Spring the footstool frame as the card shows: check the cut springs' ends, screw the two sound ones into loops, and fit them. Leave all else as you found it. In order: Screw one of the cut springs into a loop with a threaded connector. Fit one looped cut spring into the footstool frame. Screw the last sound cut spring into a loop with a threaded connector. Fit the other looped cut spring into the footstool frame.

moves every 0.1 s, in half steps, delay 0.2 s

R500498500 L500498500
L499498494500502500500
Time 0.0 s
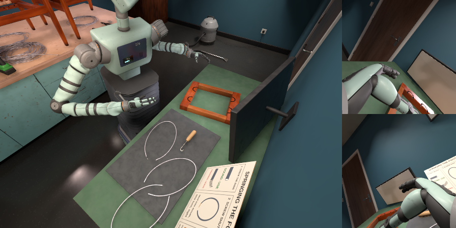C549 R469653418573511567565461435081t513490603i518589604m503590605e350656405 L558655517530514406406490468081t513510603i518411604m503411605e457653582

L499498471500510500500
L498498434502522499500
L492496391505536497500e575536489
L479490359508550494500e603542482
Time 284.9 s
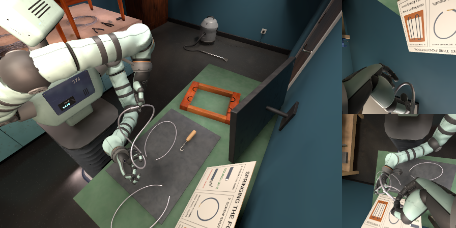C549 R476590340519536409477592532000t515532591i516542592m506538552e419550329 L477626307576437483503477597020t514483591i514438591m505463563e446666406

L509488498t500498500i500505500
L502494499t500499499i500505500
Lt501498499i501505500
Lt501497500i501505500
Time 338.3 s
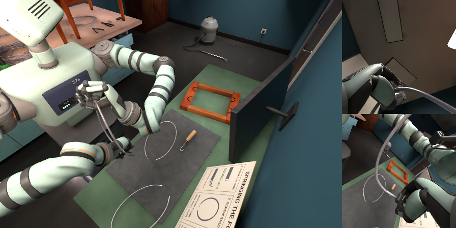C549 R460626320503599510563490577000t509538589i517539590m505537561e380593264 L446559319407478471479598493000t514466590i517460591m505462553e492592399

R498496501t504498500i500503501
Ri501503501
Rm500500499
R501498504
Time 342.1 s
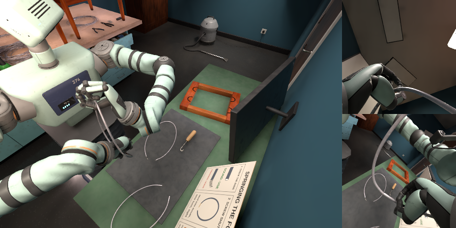C549 R460626320502599510563491577000t511536588i516543590m506537554e382592265 L446559319407478471479598493000t514466590i517460591m505462553e492592399

Rt502498501i503501501m500501498
Rm500501501
Ri501501501m500500503
Rt501506496i501495496m500499504
Rt503516489i502487489
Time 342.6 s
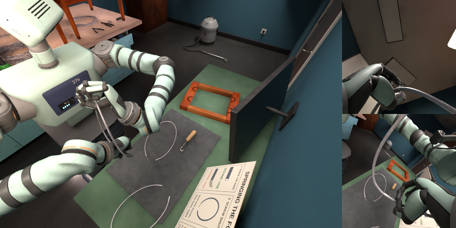C549 R460626320502599510563491577000t513535589i519544591m506538552e382592265 L446559319407478471479598493000t514466590i517460591m505462553e492592399

Rt505520484i502483485m500500501
Rt505515488i502488491m500500498
Rt505507495i504494497
Rt502493504i501509508m500500498
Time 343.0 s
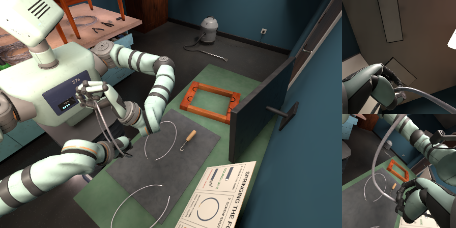C549 R460626320502599510563491577000t510541585i518538585m506537556e382592265 L446559319407478471479598493000t514466590i517460591m505462553e492592399

Rt502491505i501511508m500501500
Rt502492504i502510506m500500504
Rt502495502i503506503
Rt502501499i501499499
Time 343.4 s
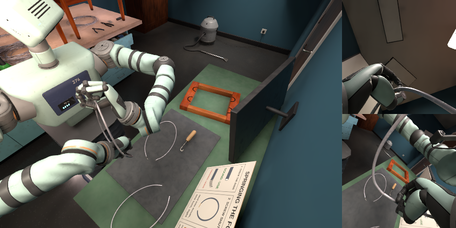C549 R460626320502599510563491577000t510539587i518540589m506537554e382592265 L446559319407478471479598493000t514466590i517460591m505462553e492592399

Rt503512493i501489492
Rt505520487i502482486m500500499
Rt505520485i504482485m500500497
Rt506516489i506485489
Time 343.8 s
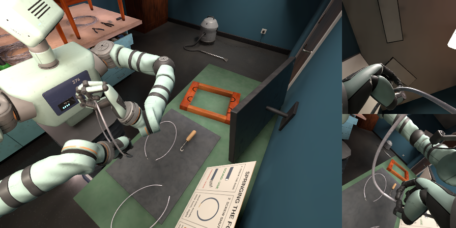C549 R460626320502599510563491577000t512536588i518543590m506537558e382592265 L446559319407478471479598493000t514466590i517460591m505462553e492592399

Rt505512492i505489492
Rt504508495i504492495m500500498
Rt503503498i503497498m500500498
Rt502499500i502501500m500500498
Ri502501500m500501499
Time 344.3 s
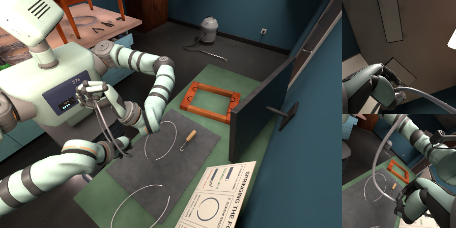C549 R460626320502599510563491577000t511536589i516543590m506537554e382592265 L446559319407478471479598493000t514466590i517460591m505462553e492592399

Rm500500501
Rm500500503
Rt501506497i501495497m500499504
Rt503514490i503487490
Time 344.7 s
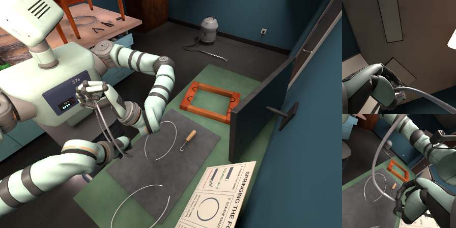C549 R460626320502599510563491577000t512535589i518544591m506537553e382592265 L446559319407478471479598493000t514466590i517460591m505462553e492592399

Rt505519484i503483485m500501500
Rt504513490i502489491m500500498
Rt504501500i503501502
Rt502492505i501511508m500500498
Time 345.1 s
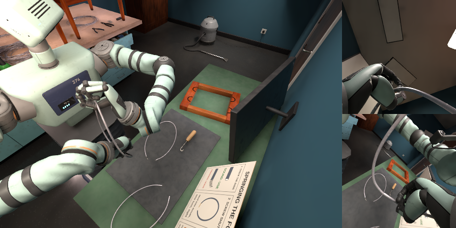C549 R460626320502599510563491577000t510542585i518535584m506537555e382592265 L446559319407478471479598493000t514466590i517460591m505462553e492592399

Rm500500502
R498494501503498497500t500491504i501508504
R498484501513494489500t501490502i500507502m500500504
R496480501523492483500t501487501i499510501m499500505
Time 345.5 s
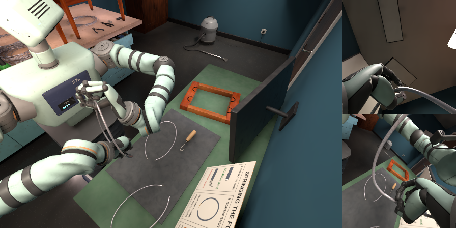C549 R460626320502599510563491577000t511537588i519544591m506537555e382592265 L446559319407478471479598493000t514466590i517460591m505462553e492592399

R495486497527492482500t501487502i498512501m499500505
R493492494527492482500t501491501i498509500m500500504
R495496497527492482500t501496500
R497498497527494482500t501500500i499500500m500500501
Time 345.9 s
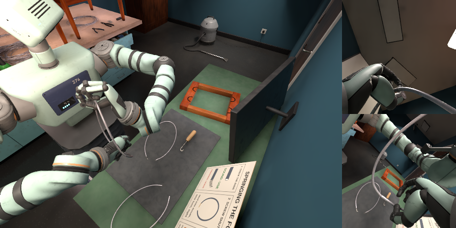C549 R460623320513595527556470577011t512523590i518556592m505537561e377598263 L446559319407478471480598493000t514466590i517460591m505462553e492592399

R497500497527494482500i499499500
R496502499527492482500t501501500
R496502499527492482500i499499500
R496502499527494482500i499499500
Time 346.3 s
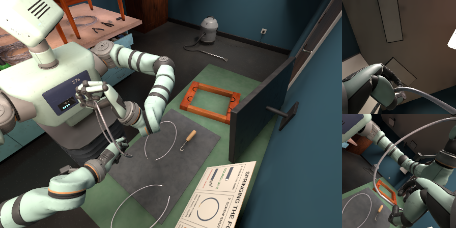C549 R460622319524585547546447571013t513522590i517557592m505537562e372609263 L446559319407478471480598493000t514466590i517460591m505462553e492592399

R497502497527494482500i498499499
R496504499529494482500t501501500
R498504500529494482500
R498504500529494482500
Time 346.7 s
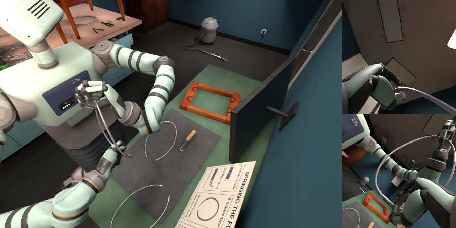C549 R459623318532569565534427560012t514522590i515556592m505537562e369622265 L446559319407478471480598493000t514466590i517460591m505462553e492592399

R500504500529494484500
R500504502527494484500
R499504504527494484500
R499504504529494484500
